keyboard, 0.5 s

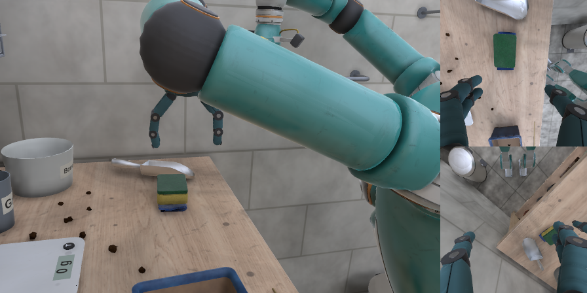R 106 142 843, 0 100 0, -51 0 -86, 126, tips 0 -75 146, 12 74 147, -12 74 147. L -58 218 697, 0 100 0, 99 0 16, 105, tips 0 62 146, 12 -60 147, -12 -61 147. Camera 380, 1 32 95, 100 -4 0

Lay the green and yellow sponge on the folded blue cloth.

esc
